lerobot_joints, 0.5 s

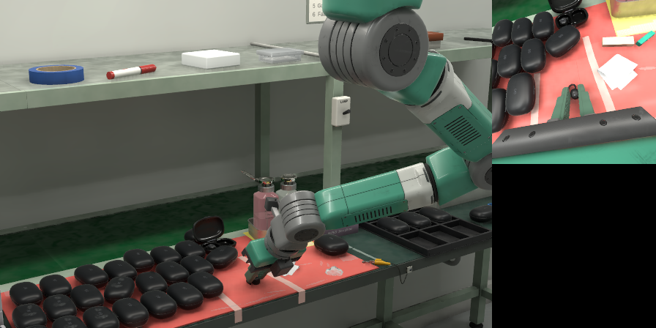R joints 92 60 -143 125 -9 -56 -105, 354 -34 22, 67 0 -75, 1 -100 0, 16. Torso joints 192. Camera -801 718 639, 81 -51 -27, -53 -85 0
{"j1.pos": 91.8, "j2.pos": 60.3, "j3.pos": -142.6, "j4.pos": 125.5, "j5.pos": -8.8, "j6.pos": -56.2, "j7.pos": -104.7, "grip.pos": 15, "t1.pos": 191.6}

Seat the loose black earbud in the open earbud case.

{"j1.pos": 88.5, "j2.pos": 64.9, "j3.pos": -136.2, "j4.pos": 128.6, "j5.pos": -1.1, "j6.pos": -57.2, "j7.pos": -106.3, "grip.pos": 10, "t1.pos": 191.6}
